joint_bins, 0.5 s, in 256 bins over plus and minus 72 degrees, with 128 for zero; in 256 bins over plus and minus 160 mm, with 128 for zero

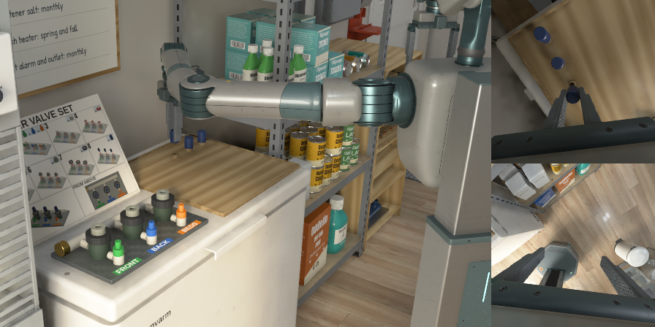R joints 112 35 -81 110 -65 103 -100, 504 -140 1162, 0 0 -100, 0 -100 0, 128. L joints 79 72 -73 74 85 -95 -65, 574 661 934, 0 0 -100, -92 -40 0, 27. Torso joints 677. Base. Camera -1382 915 1691, 89 -22 -40, -23 -97 4

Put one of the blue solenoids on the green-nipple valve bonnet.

128 128 128 128 128 128 128 255 129 146 133 142 132 121 153 45 128 128 128 128
